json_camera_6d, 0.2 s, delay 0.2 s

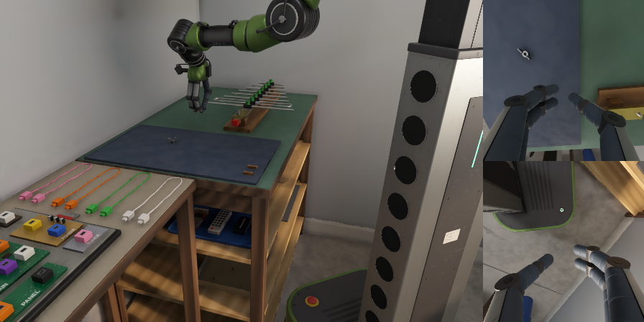R 598 86 1205, -5 85 52, -37 -50 78, 30, tips 0 -24 146, 12 23 147, -12 23 147. L -133 -178 1202, 0 91 42, 46 -38 80, 14, tips 0 16 145, 12 -15 147, -12 -15 147. Base. Camera 1260, 0 -91 -42
{"right": {"position": [0.598, 0.086, 1.205], "rotation": [-0.929, 0.155, -0.336, -0.367, -0.501, 0.784], "gripper": 0.030, "thumb": [0.000, -0.024, 0.146], "index": [0.012, 0.023, 0.147], "middle": [-0.012, 0.023, 0.147]}, "left": {"position": [-0.133, -0.178, 1.202], "rotation": [-0.887, -0.194, 0.419, 0.461, -0.378, 0.803], "gripper": 0.014, "thumb": [0.000, 0.016, 0.145], "index": [0.012, -0.015, 0.147], "middle": [-0.012, -0.015, 0.147]}, "base": [0.000, 0.000, 0.000]}

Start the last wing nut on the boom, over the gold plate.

{"right": {"position": [0.598, 0.086, 1.205], "rotation": [-0.929, 0.154, -0.336, -0.367, -0.500, 0.785], "gripper": 0.030, "thumb": [0.000, -0.024, 0.146], "index": [0.012, 0.023, 0.147], "middle": [-0.012, 0.023, 0.147]}, "left": {"position": [-0.181, -0.164, 1.172], "rotation": [-1.000, -0.013, 0.024, 0.027, -0.424, 0.905], "gripper": 0.014, "thumb": [0.000, 0.016, 0.145], "index": [0.012, -0.015, 0.147], "middle": [-0.012, -0.015, 0.147]}, "base": [0.000, 0.000, 0.000]}
